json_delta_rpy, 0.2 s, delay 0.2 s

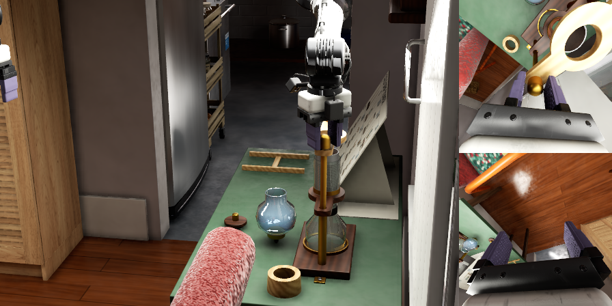R 537 12 379, 0 0 -100, 0 -100 0, 94. L 353 712 303, 0 0 -100, -76 65 0, 35. Base. Camera 1733 1199 845, -83 -42 -36, -44 90 -3

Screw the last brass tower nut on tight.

{"left": {"position": {"x": -0.3, "y": 0.9, "z": -0.1}, "rotation": {"roll": 0.1, "pitch": 0.0, "yaw": 22.8}}}
